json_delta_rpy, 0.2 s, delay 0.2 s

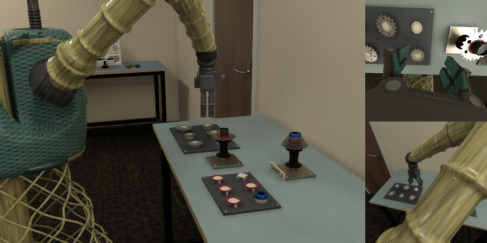R 618 -254 163, -1 0 -100, -48 -88 0, 83. Base. Camera -95 -1578 564, 40 87 -28, 91 -42 -3

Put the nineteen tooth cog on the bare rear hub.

{"arm": {"position": {"x": 3.3, "y": 44.9, "z": -5.0}, "rotation": {"roll": 0.0, "pitch": 0.0, "yaw": -4.9}, "grip": 0.81}}
